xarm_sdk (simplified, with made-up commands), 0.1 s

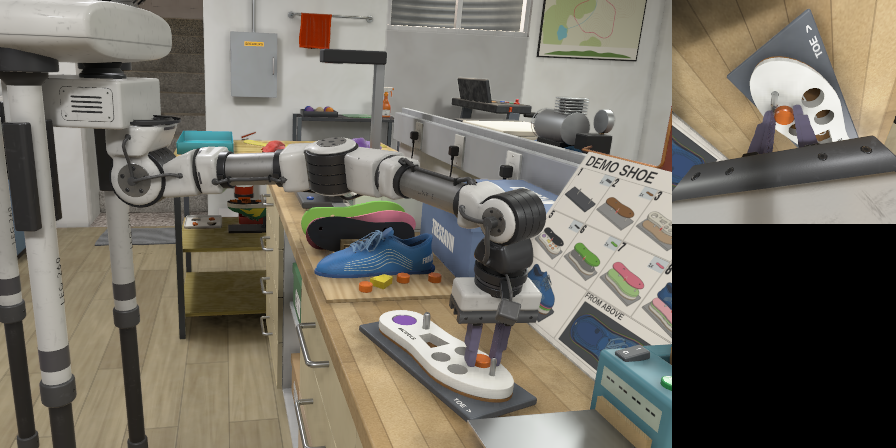R 829 -291 46, -3 17 -99, -99 -15 0, 26. Base. Camera 626 -1043 445, -2 96 -27, 100 4 4
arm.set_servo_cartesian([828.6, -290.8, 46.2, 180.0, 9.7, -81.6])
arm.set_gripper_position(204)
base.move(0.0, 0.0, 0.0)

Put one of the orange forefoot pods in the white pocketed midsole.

arm.set_servo_cartesian([828.7, -290.6, 46.3, 180.0, 9.8, -81.6])
arm.set_gripper_position(320)
base.move(0.0, -0.2, 0.0)
